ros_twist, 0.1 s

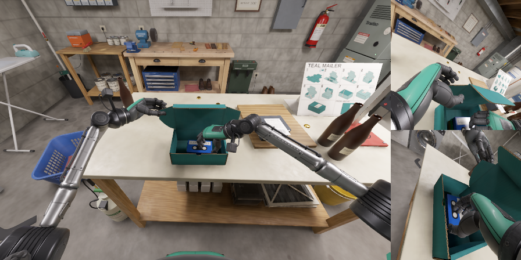R 479 -51 969, 6 11 -99, 48 87 13, 39, tips 15 21 124, 21 75 125, 4 74 126, -12 75 122, -27 77 110. L 575 131 1104, 12 -95 -27, -99 -13 -1, 40, tips 15 -20 124, 21 -74 125, 4 -75 125, -12 -75 122, -27 -77 109. Base. Head 0 42. Camera 89 0 1439, 73 0 -68, 0 -100 0

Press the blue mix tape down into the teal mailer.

right_twist: {linear: {x: 0.000, y: 0.000, z: 0.000}, angular: {x: 0.00, y: 0.00, z: 0.00}}
right_gripper: {position: 0.042}
right_thumb: {thumb_x: -0.008, thumb_y: -0.016, thumb_z: -0.001}
right_index: {index_x: 0.000, index_y: 0.000, index_z: 0.000}
right_middle: {middle_x: 0.000, middle_y: 0.000, middle_z: 0.000}
right_ring: {ring_x: 0.000, ring_y: 0.000, ring_z: 0.000}
right_little: {little_x: 0.000, little_y: 0.000, little_z: 0.000}
left_twist: {linear: {x: 0.008, y: 0.000, z: -0.009}, angular: {x: 0.00, y: 0.00, z: 0.00}}
left_gripper: {position: 0.040}
left_thumb: {thumb_x: 0.000, thumb_y: 0.000, thumb_z: 0.000}
left_index: {index_x: 0.000, index_y: 0.000, index_z: 0.000}
left_middle: {middle_x: 0.000, middle_y: 0.000, middle_z: 0.000}
left_ring: {ring_x: 0.000, ring_y: 0.000, ring_z: 0.000}
left_little: {little_x: 0.000, little_y: 0.000, little_z: 0.000}
cmd_vel: {linear: {x: 0.000, y: 0.000}, angular: {z: 0.00}}
head: {pan: 0.00, tilt: 0.00}
